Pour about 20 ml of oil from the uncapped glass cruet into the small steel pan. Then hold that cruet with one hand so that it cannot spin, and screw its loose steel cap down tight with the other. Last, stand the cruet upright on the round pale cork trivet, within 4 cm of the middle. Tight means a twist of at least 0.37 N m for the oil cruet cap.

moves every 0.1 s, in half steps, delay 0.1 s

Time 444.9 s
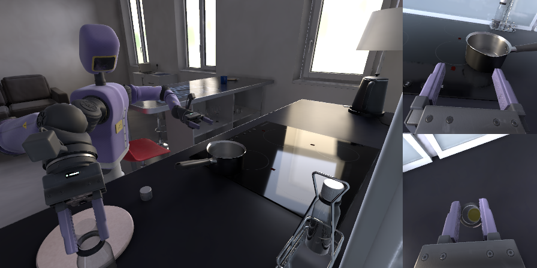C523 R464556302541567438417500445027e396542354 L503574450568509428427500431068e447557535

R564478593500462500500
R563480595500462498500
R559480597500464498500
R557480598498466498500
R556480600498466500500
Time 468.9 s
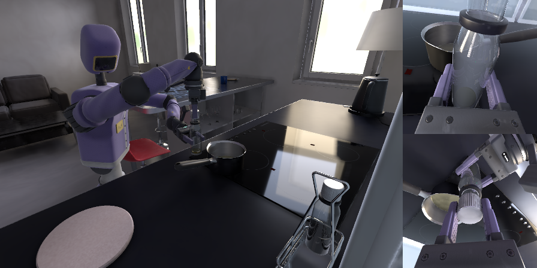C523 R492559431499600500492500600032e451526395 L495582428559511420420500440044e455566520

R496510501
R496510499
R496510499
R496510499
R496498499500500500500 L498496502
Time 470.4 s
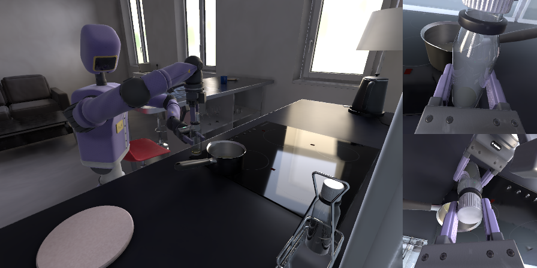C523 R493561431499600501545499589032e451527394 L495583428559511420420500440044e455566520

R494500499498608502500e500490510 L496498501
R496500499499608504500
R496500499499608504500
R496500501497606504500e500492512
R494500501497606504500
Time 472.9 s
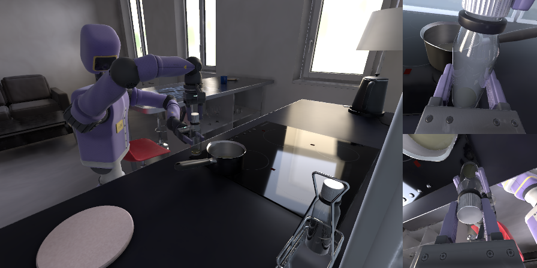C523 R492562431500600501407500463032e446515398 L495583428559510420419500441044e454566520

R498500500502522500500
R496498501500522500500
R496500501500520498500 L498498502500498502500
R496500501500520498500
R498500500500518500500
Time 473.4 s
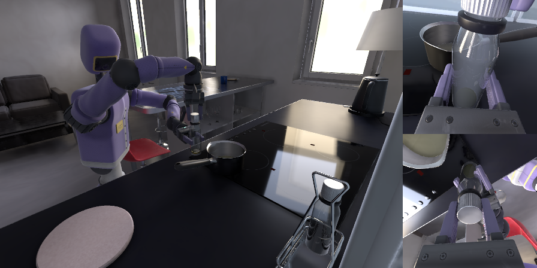C523 R492562431500600501402500480032e446515398 L495583428558510419419500441043e454566520

R498500500500512498500
R498500500500510498500
R496498499500510498500
R496500499500510498500
R498500500500510498500
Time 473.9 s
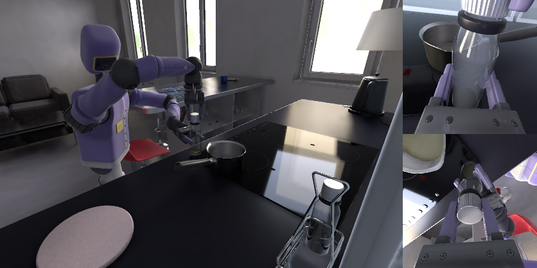C523 R492562431500600501401500487032e446515398 L495583428558510419419501442043e454566520

R498500500500510498500
R498500500498510498500
R496498499498512498500
R496498499500512498500
R498500500500510498500
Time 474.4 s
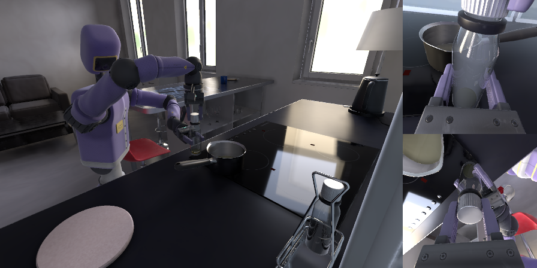C523 R492562431500600501400500493032e445515398 L495583428558510419419501442043e454566520

R498500500500510500500
R498500500500512498500
R496500499500498500500 L498498502500500500500
hold
hold
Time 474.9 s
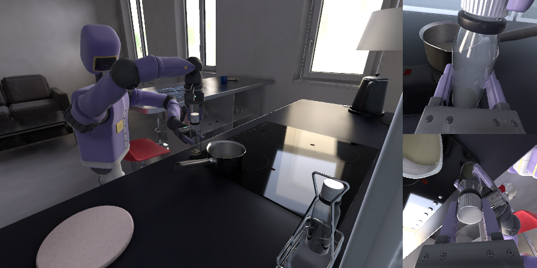C523 R493562431500600502400500495032e446515398 L495583428558511420419501441043e454566520

hold
hold
R496498501498498500514
hold
L496498499
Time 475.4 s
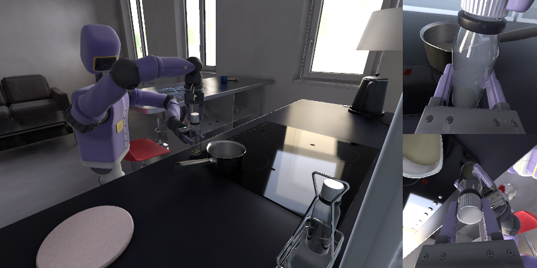C523 R493562431500600501400500495034e446515398 L495583428558511419419500441043e454566520

hold
R496500499
hold
R496500499500498500500
R496500501498488500500
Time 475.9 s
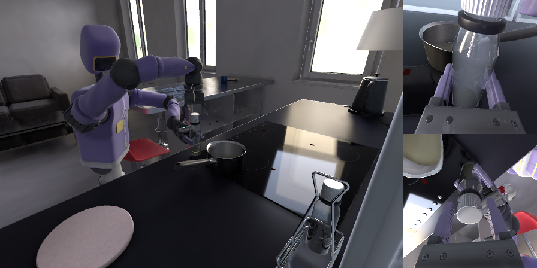C523 R492562431499600501400499494046e446515398 L495583428558511419419500442043e454566520

R495500503496474497500
R497500504493460497500
R498500502489450496500
R498500500487446493500
R496500499487444493500e501498506
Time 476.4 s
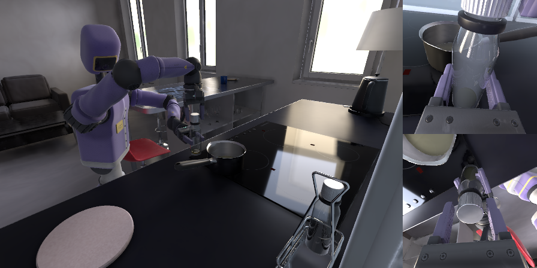C523 R493562431504600493410501457046e446515399 L495583428558511419419500442043e454566520

R496500497487442492500
R498498498486442487500
R500498500486444485500
R500500500487446483500
R500500500489446482500
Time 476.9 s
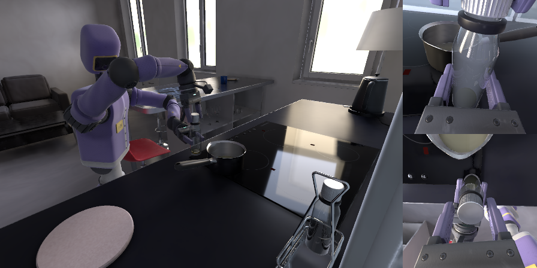C523 R493562431521597486446500416046e444514396 L495583428558511419419500442043e454566520

R500498500492446478500e486496477
R500498500492446476500
R500498500493450472500
R502498500494466466500
R502498502495482462500
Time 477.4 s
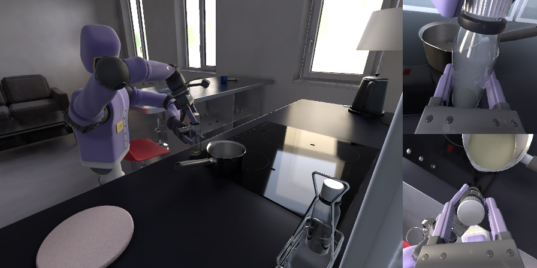C523 R494562431550587494489500401046e439513388 L495583428558511419419500442043e454566520

R500498502498492469500
R498496502500498478460
R498498500500500490460
R498500502500500498460
R498500502500500500460
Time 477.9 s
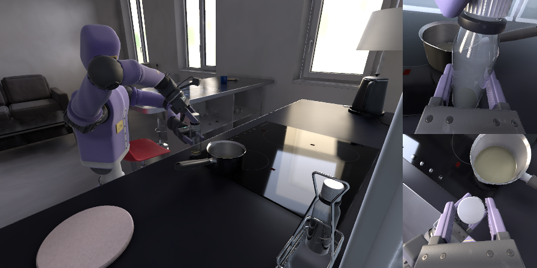C523 R495562431564576495493500400032e437513386 L495583428558511419419500442043e454566520

R496498501500500500468
hold
hold
R498500502
hold
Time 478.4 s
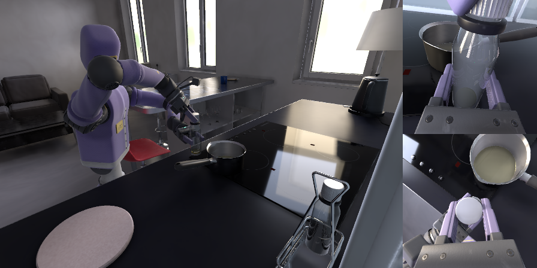C523 R495562431564576495493500400032e437513386 L495583428558511419419500442043e454566520

hold
L496498499500500498525
hold
hold
hold
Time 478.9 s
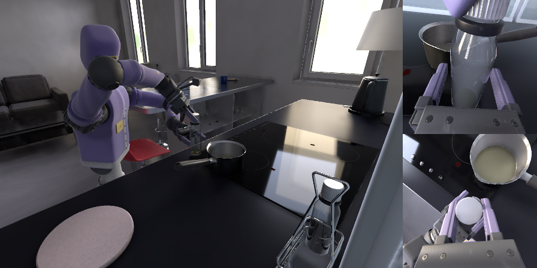C523 R495562431564577495493500400032e437513386 L495583428558510419419500442068e454567520

L495498505
L484498519
L473496536
L463492556
R496496497 L462486570
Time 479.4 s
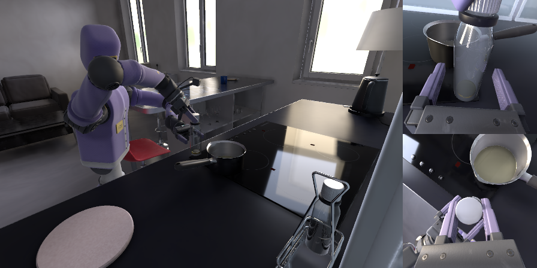C523 R495562431564577495493500400032e437513386 L490582436558510419419501442068e450566528

R491488484500504500500 L474474572
R486478467500510500500 L488468565
R482470446498512498500 L495472548
R478464433498514500500 L498480532
R472458420500518500500 L497488514
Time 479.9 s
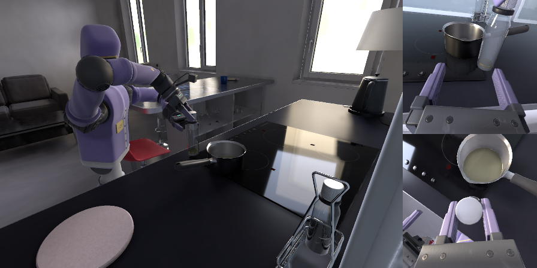C523 R491556420564576490485499401032e430513378 L487576451558510419419500442068e439560541

R470454411500520500500e462528444
R466454408500520500500e466540445 L498498500
R464456408498520500500e465542449
R462456409498520498500e463538458
R460458409498520500500e464536465
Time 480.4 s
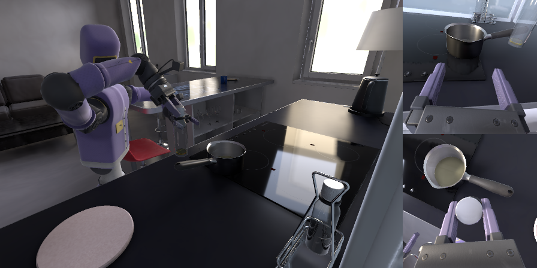C523 R481544396561576479467500405032e418523364 L487575452558510419419500442068e439560541

R456460410498518500500e465534471
R452468412498518500500e464536473
R449490413498518500500e466550473
R447514415498518500500e464566473
R442528418500520500500
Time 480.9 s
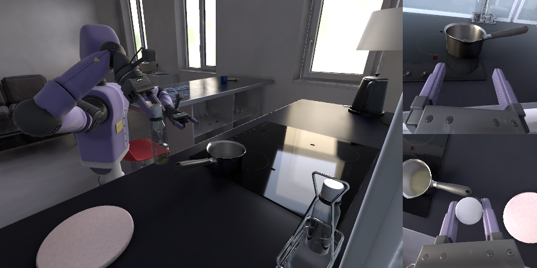C523 R468540372557576469453499412032e407536356 L487575452558510419419500442068e439560541

R437532421500520500500
R435534423498518500500
R432534426498518500500e445562498
R430536430500520502500e434554504
R429536432500520502500e424542512
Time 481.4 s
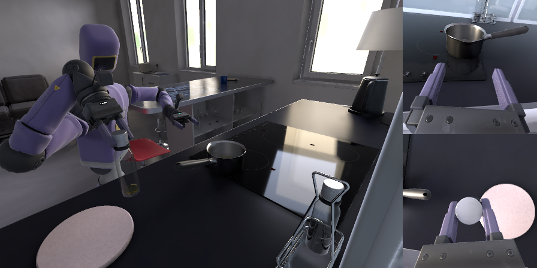C523 R450550351551576460439500421032e391555354 L487575451558510419419501442068e439560541

R431534436500520500500e425534519
R433534445498518500500e420526526
R443530455498516500500e428512527
R455526467500512500500e442500526
R473524483500508502500e460496519
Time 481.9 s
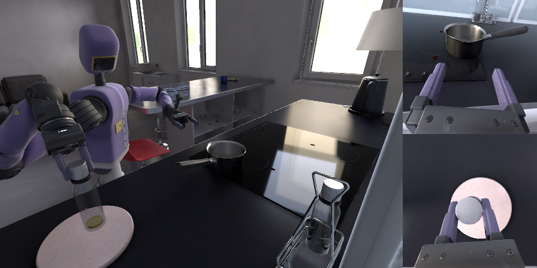C523 R434560337545576453428500431032e371562362 L487575451558510419419501442068e439560541

R487520493e475500512
Re491498504
R498500502
hold
hold
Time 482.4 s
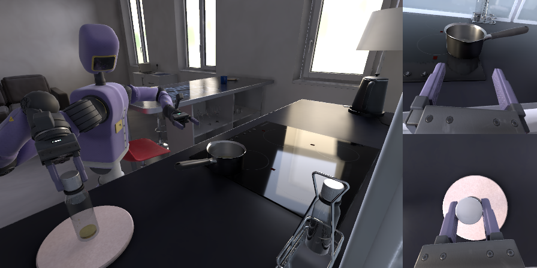C523 R433563336543576452427499432032e368561364 L487575451558510419419501442068e439560541

hold
hold
L497498504
R497496504
L499498504
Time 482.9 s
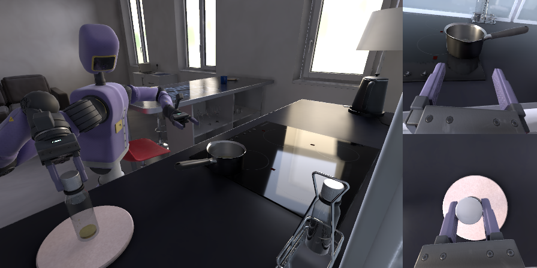C523 R433563336544576452427499432032e368561363 L487575452558510419419501442068e439560541

hold
hold
hold
R498500502
R498502502
